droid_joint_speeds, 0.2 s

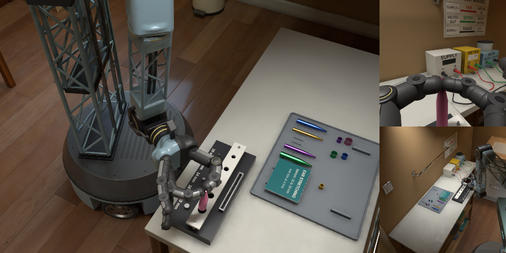R joints 66 79 -4 109 -13 -102 96, 391 -669 148, 60 -80 5, -80 -60 -7, 0, tips 0 -12 158, 30 95 176, 0 9 160, -30 105 172. Torso joints 665. Base. Camera 406 -1126 881, -7 66 -75, 100 10 0

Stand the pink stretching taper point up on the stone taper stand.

[0.00, 0.00, 0.00, 0.00, 0.00, 0.00, 0.00, 1.00, 0.000, 0.000, 0.000, 0.000, 0.000, 0.000, 0.000, 0.000, 0.000, 0.000, 0.000, 0.000, 0.000, 0.000, 0.000, 0.00]
